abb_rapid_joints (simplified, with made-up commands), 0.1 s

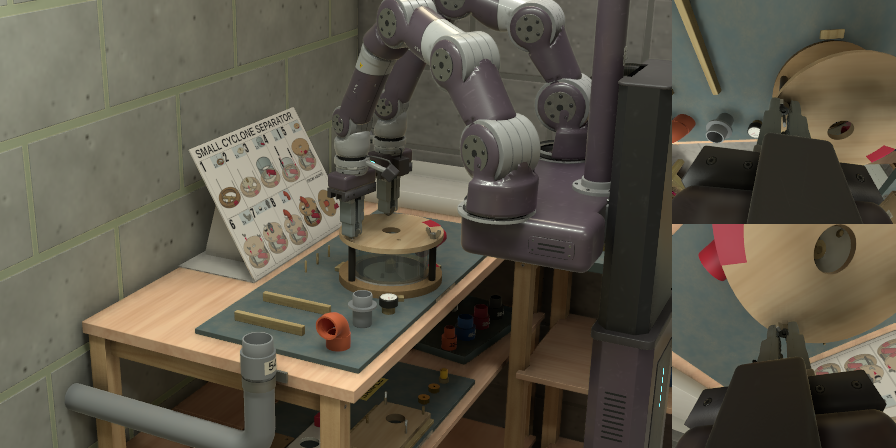R joints -3 26 34 96 0 24 -157, 429 -169 141, 1 0 -100, 34 94 0, 12. L joints -27 37 24 89 0 30 13, 432 -5 141, 0 0 -100, -24 -97 0, 12. Torso joints 802. Base. Camera -494 1801 876, 44 -83 -34, -88 -47 0
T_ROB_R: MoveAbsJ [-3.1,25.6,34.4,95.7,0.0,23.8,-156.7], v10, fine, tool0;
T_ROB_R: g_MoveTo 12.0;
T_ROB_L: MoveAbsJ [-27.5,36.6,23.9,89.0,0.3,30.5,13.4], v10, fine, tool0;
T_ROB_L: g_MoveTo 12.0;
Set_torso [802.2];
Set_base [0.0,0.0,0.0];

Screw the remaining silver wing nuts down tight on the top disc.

T_ROB_R: MoveAbsJ [-3.3,25.9,34.3,95.4,-0.3,24.0,-129.0], v20, fine, tool0;
T_ROB_R: g_MoveTo 0.0;
T_ROB_L: MoveAbsJ [-27.5,36.6,24.1,88.7,0.2,30.8,-13.5], v20, fine, tool0;
T_ROB_L: g_MoveTo 0.0;
Set_base [-0.2,0.1,0.0];
